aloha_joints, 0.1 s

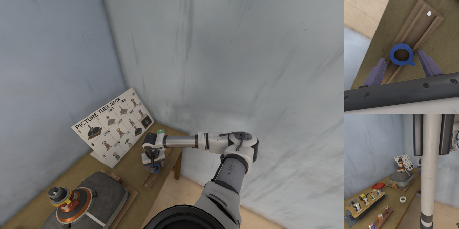R joints 32 83 -110 124 -107 78 -116, 564 188 42, 0 0 -100, -52 86 0, 70. Torso joints 667. Base. Head 13 41. Camera 252 19 727, 73 17 -66, 23 -97 0
[0.564, 1.449, -1.915, 2.162, -1.869, 1.363, -2.033, 0.64, 0.667, 0.000, 0.000, 0.000, 0.227, 0.717]

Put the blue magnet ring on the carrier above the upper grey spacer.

[0.562, 1.436, -1.937, 2.150, -1.891, 1.348, -2.033, 0.64, 0.667, 0.000, 0.000, 0.000, 0.229, 0.717]
